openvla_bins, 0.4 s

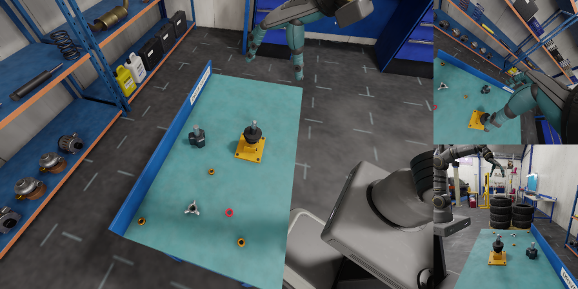R 101 -143 358, 3 59 81, -78 -49 39, 81, tips 13 -10 103, 18 89 104, 3 90 105. Base. Camera 747, -4 -59 -81

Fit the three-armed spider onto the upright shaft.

128 127 129 128 128 128 255 128 128 128 128 128 128 128 128 128 218 108 168
